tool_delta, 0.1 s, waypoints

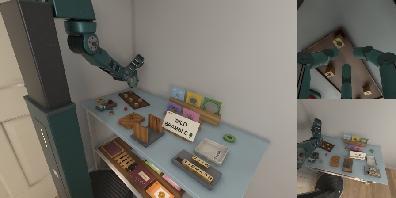R -132 466 1262, 0 100 0, 88 0 -48, 29, tips 0 -23 152, 19 11 152, -19 11 152. Camera 538, 1 42 91, 100 -2 0

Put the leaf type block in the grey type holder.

R507482507500501495501t500500500i500500500m499500500
